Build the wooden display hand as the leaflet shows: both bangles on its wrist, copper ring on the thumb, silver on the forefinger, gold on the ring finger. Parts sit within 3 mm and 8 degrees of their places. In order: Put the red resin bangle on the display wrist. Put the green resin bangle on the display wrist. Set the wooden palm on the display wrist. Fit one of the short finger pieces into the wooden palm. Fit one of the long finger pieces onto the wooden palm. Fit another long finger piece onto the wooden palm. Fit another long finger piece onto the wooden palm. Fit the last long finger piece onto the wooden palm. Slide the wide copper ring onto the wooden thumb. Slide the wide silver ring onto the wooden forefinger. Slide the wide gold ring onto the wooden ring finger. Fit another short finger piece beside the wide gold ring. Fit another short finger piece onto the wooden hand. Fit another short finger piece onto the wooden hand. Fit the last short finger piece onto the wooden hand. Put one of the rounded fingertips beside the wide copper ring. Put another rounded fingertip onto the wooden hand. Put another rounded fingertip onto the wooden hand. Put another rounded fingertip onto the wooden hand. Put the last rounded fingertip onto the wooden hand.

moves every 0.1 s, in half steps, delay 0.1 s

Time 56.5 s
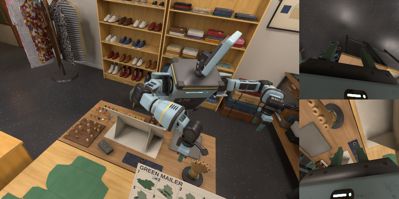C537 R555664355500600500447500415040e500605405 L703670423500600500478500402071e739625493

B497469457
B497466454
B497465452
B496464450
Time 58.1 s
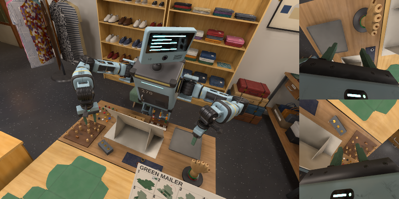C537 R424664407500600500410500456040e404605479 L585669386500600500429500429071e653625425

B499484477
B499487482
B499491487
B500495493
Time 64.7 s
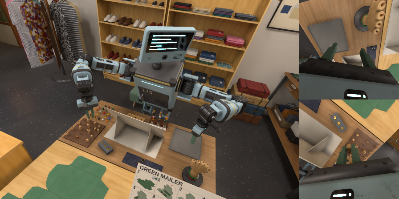C537 R426664414506599489412500453016e398607493 L591669389500600500431500427071e656625429

B489533550
B489533550
B489532548
B490529543
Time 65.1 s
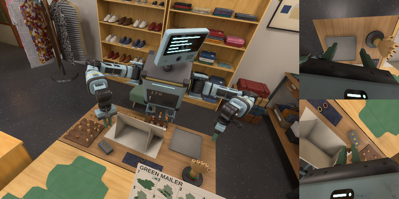C537 R458664398507599490420500441016e419607472 L625670398500600500443500418071e683625448

B492525536
B494519529
B496513520
B499507510
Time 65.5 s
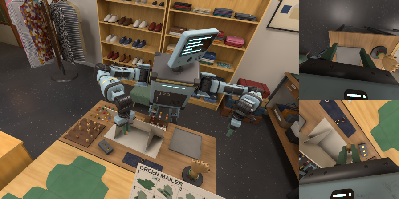C537 R484664389508599491427500432016e436607458 L650670409500600500453500412071e701625464

R496502499500498498500 B501504505
B503506511
B505513521
B507521532
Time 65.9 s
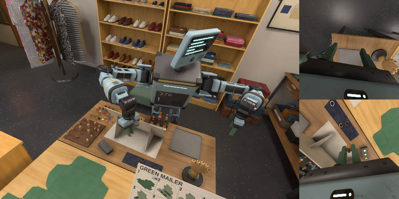C537 R490664387510599491430501429016e440607454 L655669411500600500455500411071e706625468

B509527540
B510531547
B511533551
B511534553
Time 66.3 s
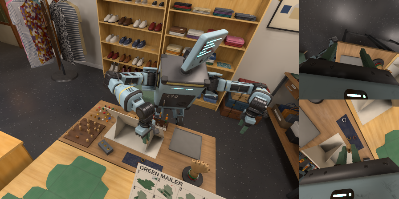C537 R516664374511599492438500421016e459607436 L678670418500600500466500406071e721625480

B511534553
B511532549
B510529544
B508524537
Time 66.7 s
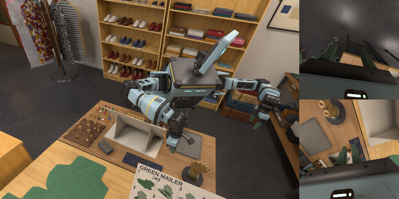C537 R554664363511599494451500413016e487607414 L706670431500600500481500402071e739625500

B506518528
B504511517
B502504507
hold
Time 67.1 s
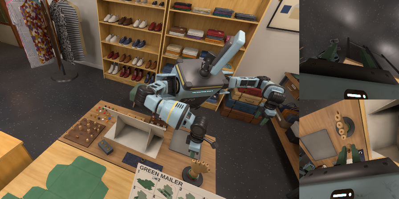C537 R576664359512599495459500409016e505607404 L722670440500600500490500401071e748625512

hold
hold
hold
hold
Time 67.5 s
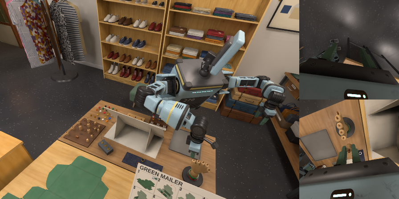C537 R575664359512599495459500409016e505607404 L721669440500600500490500401071e748625512

hold
hold
R514502512499500498500
R527508523497500495500
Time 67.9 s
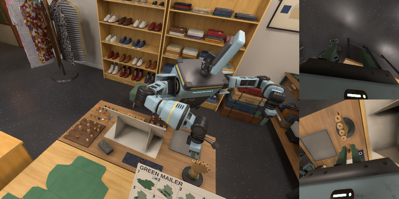C537 R575664359512599495459500409016e505607404 L721670440500600500490500400071e748625512

R526522519497500495500
R516532508497500495500
R508524502
R502508500500500498500
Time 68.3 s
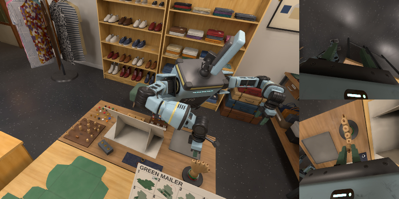C537 R580668362515599493459500409016e505609403 L721670440500600500490500400071e748625512

hold
hold
hold
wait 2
R500510498
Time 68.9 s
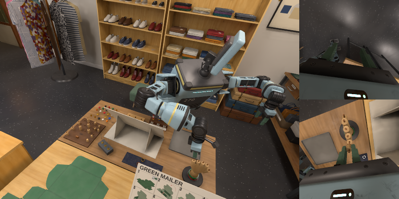C537 R580670362516598493460500409016e505609403 L721670440500600500490500400071e748625512

R500522498498500500500
R502526499
R504524499
R504520499
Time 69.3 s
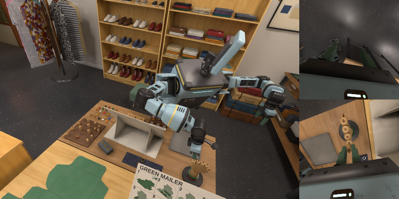C537 R581673362516598492459500409016e505611403 L721670440500600500490500400071e748625512

R502518499
R502518499
R502518499
R500512500
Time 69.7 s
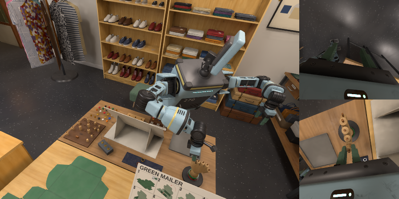C537 R581677362516598492459500409016e506613402 L721670440500600500490500400071e748625512

R500504500
hold
hold
R500502500500500500510
hold
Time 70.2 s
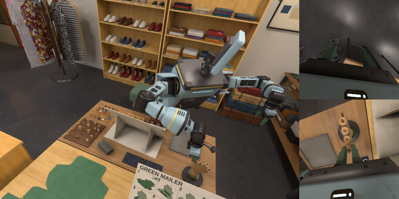C537 R581679361516598492459500409016e506613402 L721670440500600500490500400071e748625512

hold
hold
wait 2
R498478501e501482504
R491456502e496476509
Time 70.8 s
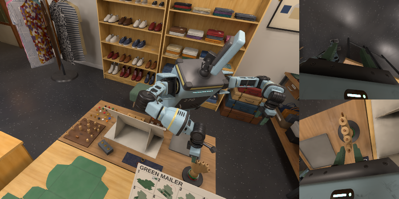C537 R581679361516598492459500409026e506613402 L721670440500600500490500400071e748625512

R478438498501500502500
R461438490503500505500
R439460472502498507500
R421490461504498509500
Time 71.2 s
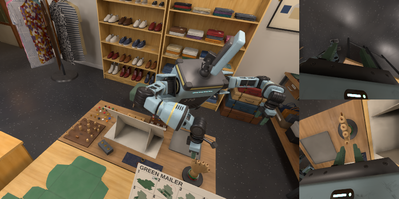C537 R577667361515599493459500409026e503609405 L721669440500600500490500400071e748626512

R429506463504498509500
R449506473502498507500
R474504487
hold
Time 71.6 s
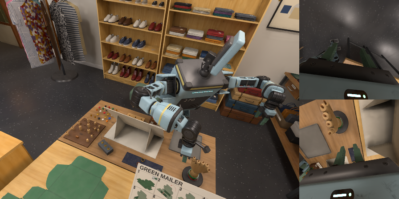C537 R562667354510599496461500408026e499610406 L721670440500600500490500400071e748626512

hold
hold
hold
B500498497
B499494491
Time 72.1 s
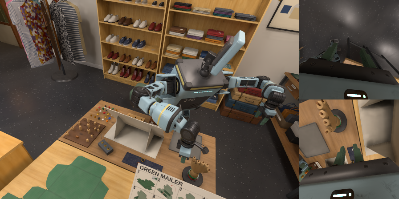C537 R561667353509599496461499408026e499611406 L721670440500600500490500400071e748626512

B499490485
B499486479
B498482474
B497478468
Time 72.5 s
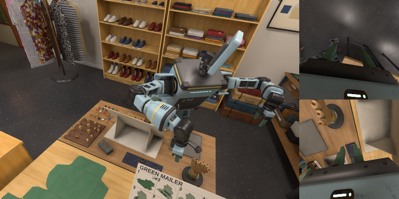C537 R551667354509600495457499410026e491611410 L715670435500600500486500401071e744626505

R498500500 B497474463
B496472458
B496470455
B496467451
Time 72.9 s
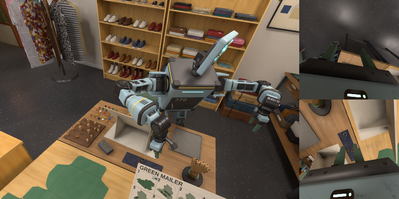C537 R524667359508599494448499415026e470611421 L695670421500600500475500403071e732626488

B495465449
B495464446
B495463445
B494462444
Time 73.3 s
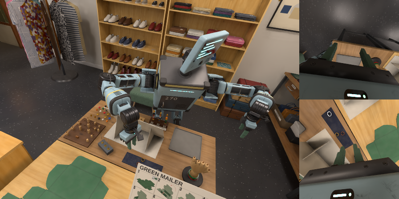C537 R487667371507599493435499424026e444611440 L666670405500600500460500408071e713625466

B494462444
B495463444
B495464446
B495465449
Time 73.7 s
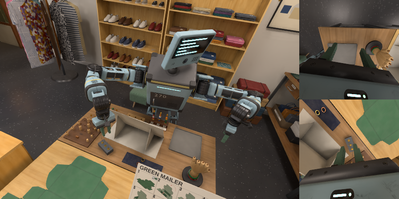C537 R449667390506599492423499436026e418611466 L631669394500600500445500416071e688625445

B495467451
B496469454
B497472458
B497475462
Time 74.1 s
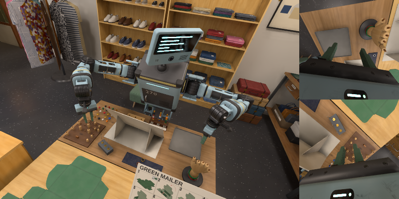C537 R419667412505599491414499448026e400611492 L599669389500600500433500425071e663625431

B497478467
B498481472
B498485478
B499489484
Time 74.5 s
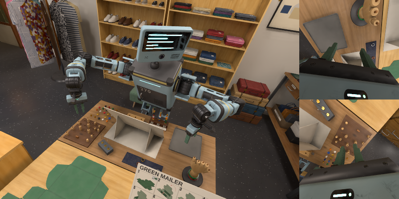C537 R400667430504599490409499458026e389611511 L577669388500600500426500433071e645625423

B500493490
hold
hold
hold
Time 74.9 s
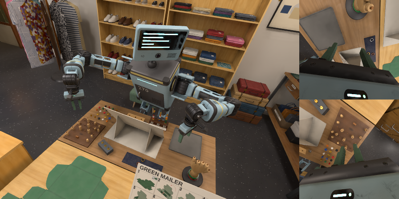C537 R394667436504599490408500461026e386611518 L570669388500600500424500435071e639625421

hold
hold
hold
hold
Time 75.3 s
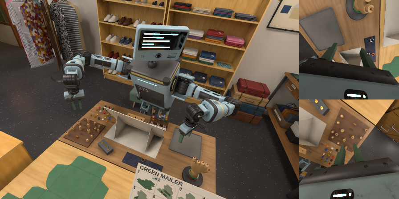C537 R395667436503599491408499461026e387611518 L570670388500600500424500435071e639626421

hold
R496516501502500500500
R489534501
R484558500504498501500
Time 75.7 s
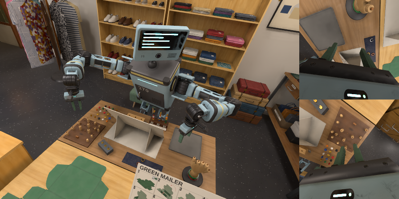C537 R394669436503600491408500461026e386611518 L570670388500600500424500435071e639625421

R480576499505496503500
R484588500507496504500
R489592503508496502500e501526482
R493592502506496501500
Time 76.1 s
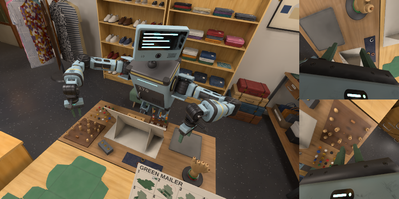C537 R390686436502600496409500458026e386617514 L570670388500600500424500435071e639626421

R496586501505498503500
R498570501
R500546502502498500500
R500522502
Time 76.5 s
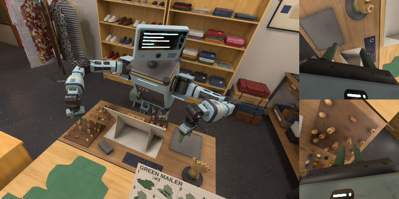C537 R389703436500600500410500457026e386624510 L570670388500600500424500435071e639625421

R500508500
hold
hold
hold
R500518498
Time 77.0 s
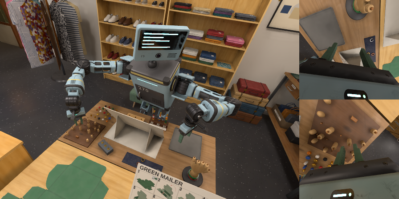C537 R389705436500600500410500456026e386625509 L570670388500600500424500435071e639625421

R502540499
R502550499
R500544498
R500528500
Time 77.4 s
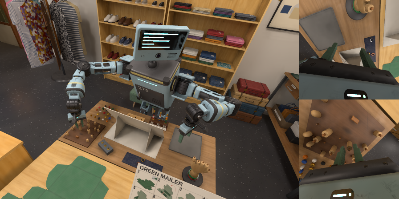C537 R390713436500600500410501456026e387628507 L570670388500600500424500435071e639625421

R500510500500500502500
R500500500
hold
R500498500500500500475
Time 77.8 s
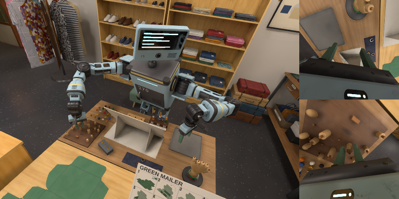C537 R390715436500600500410500456026e387630506 L570670388500600500424500435071e639625421

hold
R500500500
hold
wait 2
R500484500
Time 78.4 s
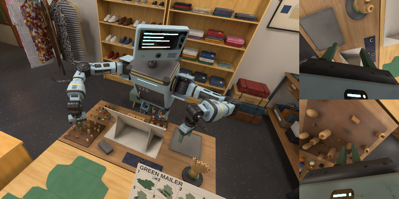C537 R390715436500600500410500456016e387630507 L570670388500600500424500435071e639625421

R500464500
R500440500498502500500e497468512
R500424498
R502410499500502498500
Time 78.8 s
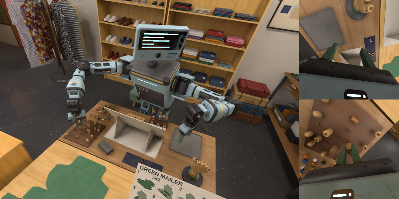C537 R390708436500600499410499457016e387626508 L570670388500600500424500435071e639625421

R503404497500502498500
R505400495498502500500
R510402494498502500500
R517408492e509460498
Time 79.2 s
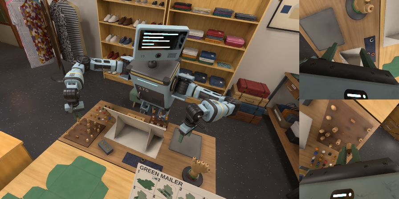C537 R390687435500600498409500458016e386618512 L570670388500600500424500435071e639625421

R524416488500502500500e512458493
R524436486
R521458489498502500500
R510480494
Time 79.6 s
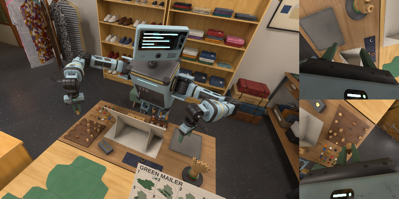C537 R395669433500600498409499459016e388610511 L570670388500600500424500435071e639626421

hold
R500500498
hold
hold
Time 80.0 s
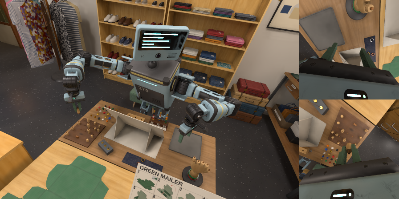C537 R396667432501600497408499460016e389609511 L570670388500600500424500435071e639626421

hold
B500501501
B500504505
B501508510
B501512516
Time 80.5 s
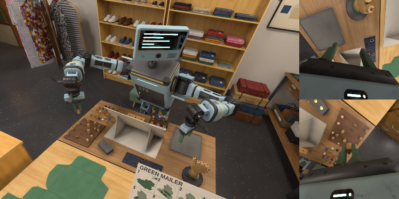C537 R397667431501600497409500459016e389609509 L571669388500600500424500435071e640626422

B501515521
B501519527
B501523531
B501526535
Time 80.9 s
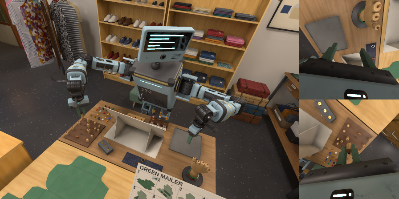C537 R409667420501600497411500454016e396609498 L585669388500600500428500430071e651626425

B501529539
B501531543
B501533546
B501535548
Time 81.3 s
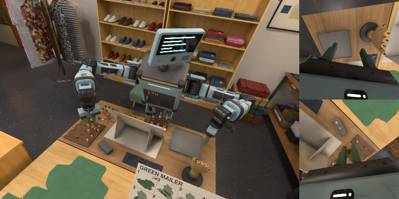C537 R432667401501600497417500444016e410609476 L611670389500600500437500422071e672626435

B501537550
B501538551
B501538552
B501538552
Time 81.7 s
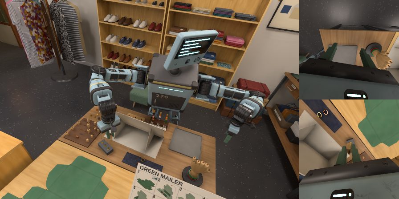C537 R465667380502600497427500432016e432609452 L644670396500600500449500414071e698626450

B501538552
B501537551
B501536549
B501534547
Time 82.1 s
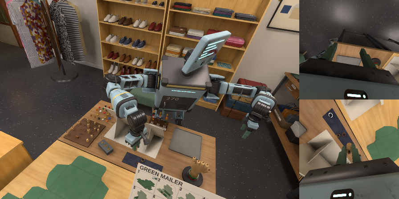C537 R503667364502600498438500421016e459609430 L677670408500600500464500407071e721626470

B501533545
B501531542
B501528538
B501524534
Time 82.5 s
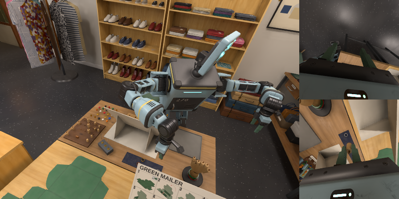C537 R537667356502600498450499414016e485609414 L703670423500600500477500403071e739626490

B501521529
B501518524
B501514520
B501510515
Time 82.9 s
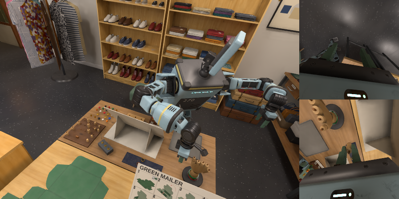C537 R560667353503600498458499409016e503609406 L720670435500600500486500401071e749626505

B500507509
hold
hold
hold
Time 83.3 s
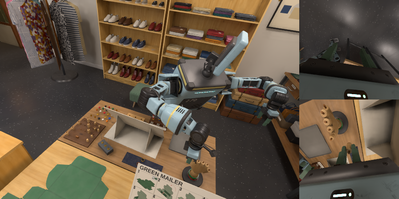C537 R568667352503600498461499408016e509609404 L725670439500600500489500401071e752626510

hold
hold
hold
R511494505
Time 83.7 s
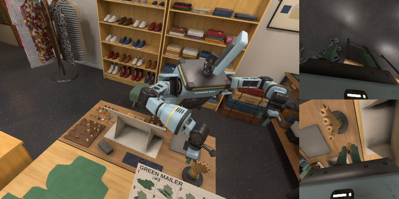C537 R568667352503600498461499408016e509609404 L725670439500600500489500401071e752626510

R527490509
R545484516500500498500
R558480523500502498500
R568480526499502498500
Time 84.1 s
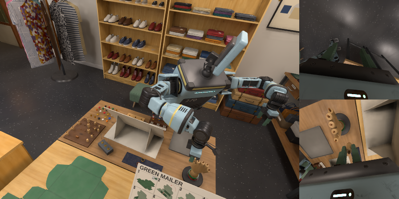C537 R573665354503600498460500408016e512608403 L725670439500600500489500401071e752626510

R566488523
R545506516500500498500
R521520507
R506518501
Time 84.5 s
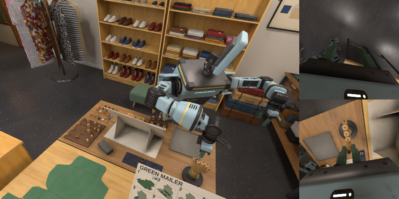C537 R586663359504600498460500408016e518606401 L725670439500600500489500401071e752625510

hold
hold
hold
hold
hold
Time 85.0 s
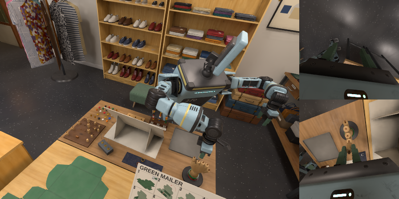C537 R587665359505600498460500408016e519607400 L725670439500600500489500401071e752626510

hold
R501510502e502496500
R501520502
R502524500
R502524500
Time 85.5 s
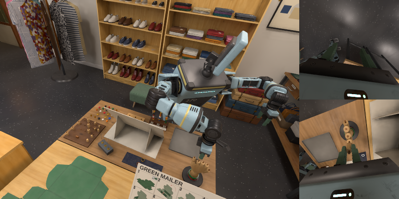C537 R587668359505600498460500408016e519607400 L725670439500600500489500401071e752625510

R502522500
R500518500
R500518498
R500520500
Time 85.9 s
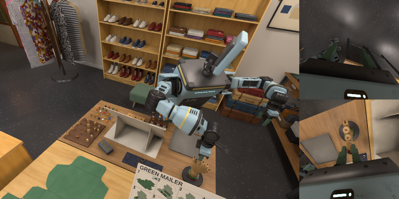C537 R587672359505600498460500408016e519609399 L725670439500600500489500401071e752625510

R500512500
R500504500
hold
hold
R500500500
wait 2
